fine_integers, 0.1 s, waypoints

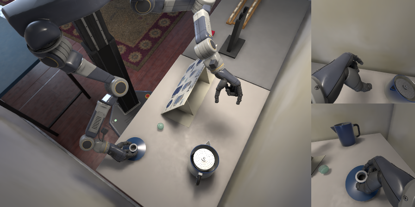R 414 -205 34, 2 68 -73, 100 -2 0, 28, tips 16 17 125, 15 76 125, 6 44 74, -10 40 66, -21 39 60. L 605 225 282, 43 -47 -77, -74 -67 0, 47, tips 15 -4 125, 15 -89 126, 6 -43 74, -10 -41 66, -21 -39 59. Base. Camera 761 -195 1028, -42 22 -88, 63 77 -11
41409,-20481,3395,-18041,-17621,-7159,2808,1560,1668,12467,1516,7557,12530,582,4396,7370,-956,4010,6638,-2091,3900,5969,60458,22540,28195,24894,-11002,9028,4672,1489,-438,12476,1499,-8914,12584,642,-4306,7430,-1016,-4054,6594,-2115,-3906,5935,0,0,0

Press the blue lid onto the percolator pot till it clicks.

41409,-20485,3398,-18045,-17619,-7160,2176,1558,1997,12466,1513,7149,12529,579,4399,7382,-960,4010,6643,-2095,3862,5985,60426,22623,28247,24891,-11000,9030,4656,1485,-449,12478,1485,-9011,12577,645,-4310,7360,-1032,-4074,6416,-2153,-3891,5935,27,47,0
